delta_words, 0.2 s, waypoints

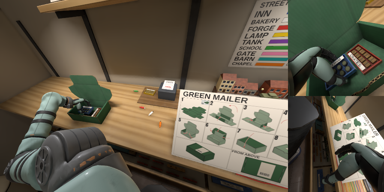R 347 374 -72, 0 100 0, -48 0 88, 70, tips 13 -2 105, 18 81 105, 3 81 105. L -439 475 473, 15 99 -3, -22 0 -98, 49, tips 12 -7 105, 18 -69 105, 3 -70 105. Base. Head 52 35. Camera 1372, -7 64 76, 99 10 0

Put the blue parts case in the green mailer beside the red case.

R right 0 open 1t500500500i500500500m500500500 L down 26 tipaway 0 close 15t501487499i499509499m500503500 B500500500
